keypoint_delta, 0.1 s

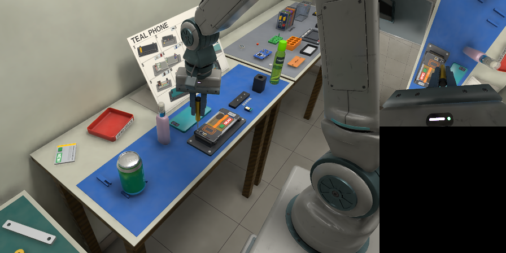R 23 507 635, 0 100 -1, -99 0 14, 14. Base. Camera 1359, 0 67 75, 100 0 0

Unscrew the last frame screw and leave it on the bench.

R500498500486499500514499500 B500500500
